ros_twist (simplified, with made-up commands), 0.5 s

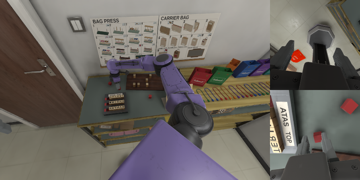R 587 -354 63, 0 1 -100, 89 -45 -1, 31. L 427 176 406, 0 0 -100, 0 -100 0, 94. Head -46 51. Camera 103 -55 691, 44 -45 -78, -72 -69 0

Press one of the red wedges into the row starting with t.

right_twist: {linear: {x: 0.001, y: 0.000, z: -0.009}, angular: {x: 0.00, y: 0.00, z: 0.01}}
right_gripper: {position: 0.031}
left_twist: {linear: {x: 0.000, y: 0.000, z: 0.000}, angular: {x: 0.00, y: 0.00, z: 0.00}}
left_gripper: {position: 0.094}
head: {pan: 0.00, tilt: 0.00}
